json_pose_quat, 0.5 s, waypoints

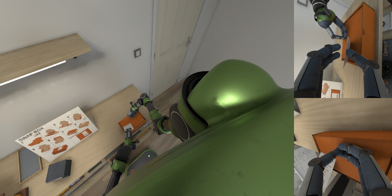R 493 -178 883, 1 53 -85, -1 -85 -53, 0, tips 0 -10 143, 12 -2 142, -12 -2 143. L 362 -86 947, 78 -53 -34, -40 0 -91, 13, tips 0 16 145, 12 -14 146, -12 -14 146. Base. Camera 85 -46 1778, 44 -36 -82, -64 -77 0
{"right": {"position": [0.493, -0.178, 0.883], "rotation": [0.274, -0.962, 0.005, -0.004], "gripper": 0.000, "thumb": [0.000, -0.010, 0.143], "index": [0.012, -0.002, 0.142], "middle": [-0.012, -0.002, 0.143]}, "left": {"position": [0.362, -0.086, 0.947], "rotation": [0.208, -0.464, 0.676, -0.534], "gripper": 0.013, "thumb": [0.000, 0.016, 0.145], "index": [0.012, -0.014, 0.146], "middle": [-0.012, -0.014, 0.146]}, "base": [0.000, 0.000, 0.000]}

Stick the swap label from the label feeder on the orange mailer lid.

{"right": {"position": [0.489, -0.176, 0.911], "rotation": [0.276, -0.961, 0.007, -0.001], "index": [0.012, 0.006, 0.146], "middle": [-0.012, 0.005, 0.146]}, "left": {"position": [0.368, -0.096, 0.944], "rotation": [0.211, -0.469, 0.673, -0.532], "thumb": [0.000, 0.016, 0.146]}}
